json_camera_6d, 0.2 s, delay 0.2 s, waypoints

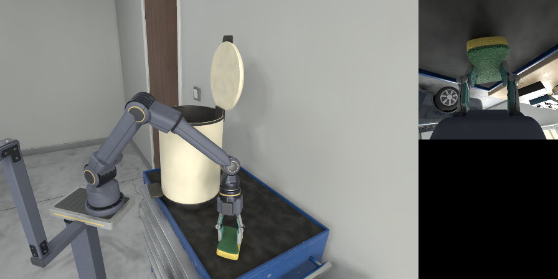R 64 301 730, 1 99 11, 96 2 -30, 45. Camera 589, 3 -93 -38
{"arm": {"position": [0.064, 0.301, 0.730], "rotation": [0.296, -0.114, 0.948, 0.955, 0.021, -0.296], "gripper": 0.045}}

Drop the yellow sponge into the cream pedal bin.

{"arm": {"position": [0.065, 0.237, 0.714], "rotation": [0.303, -0.118, 0.946, 0.953, 0.026, -0.302], "gripper": 0.044}}
